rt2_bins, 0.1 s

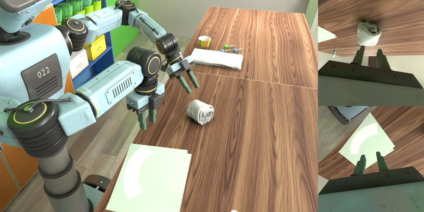R 432 65 189, 0 1 -100, 24 97 1, 31. L 451 406 121, 66 -19 -73, 38 92 9, 36. Camera 757 -472 718, -37 71 -60, 89 45 -2

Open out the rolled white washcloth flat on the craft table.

0 126 124 127 129 129 115 186 130 127 123 128 128 128 171
